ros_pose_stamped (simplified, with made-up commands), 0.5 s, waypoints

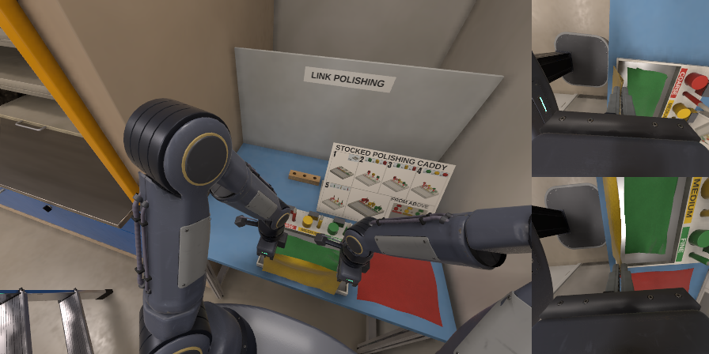R 336 -108 131, 0 0 -100, 100 1 0, 2. L 333 108 131, 0 0 -100, 100 1 0, 3. Base. Camera 48 26 785, 65 22 -73, 32 -95 0
right_pose: {position: {x: 0.3364, y: -0.1079, z: 0.1312}, orientation: {x: 0.703, y: 0.711, z: 0.001, w: 0.002}}
right_gripper: {position: 0.0024}
left_pose: {position: {x: 0.3333, y: 0.1082, z: 0.1314}, orientation: {x: -0.705, y: -0.709, z: 0.001, w: 0.002}}
left_gripper: {position: 0.0029}
base: {forward: 0.0000, left: 0.0000, turn_left: 0.000}

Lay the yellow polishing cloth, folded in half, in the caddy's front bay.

right_pose: {position: {x: 0.4223, y: -0.1070, z: 0.0775}, orientation: {x: 0.703, y: 0.711, z: 0.001, w: 0.002}}
right_gripper: {position: 0.0000}
left_pose: {position: {x: 0.4208, y: 0.1086, z: 0.0767}, orientation: {x: -0.705, y: -0.709, z: 0.000, w: 0.001}}
left_gripper: {position: 0.0058}
base: {forward: -0.0002, left: 0.0000, turn_left: 0.000}
